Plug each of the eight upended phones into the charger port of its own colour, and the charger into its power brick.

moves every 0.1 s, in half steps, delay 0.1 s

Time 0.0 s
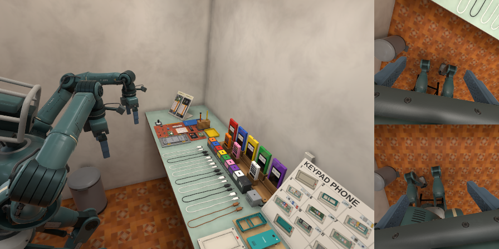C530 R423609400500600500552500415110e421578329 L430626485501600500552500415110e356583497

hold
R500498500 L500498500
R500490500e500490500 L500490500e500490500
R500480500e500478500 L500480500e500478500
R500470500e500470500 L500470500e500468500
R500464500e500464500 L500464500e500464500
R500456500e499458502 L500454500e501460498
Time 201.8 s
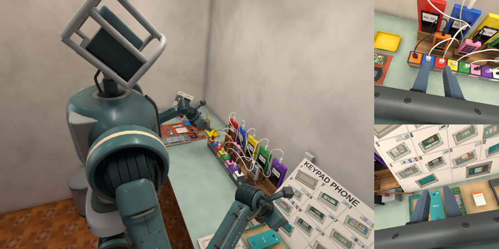C530 R579645357567571522531500405026e494635294 L533645495567571523532500405026e430641487

done
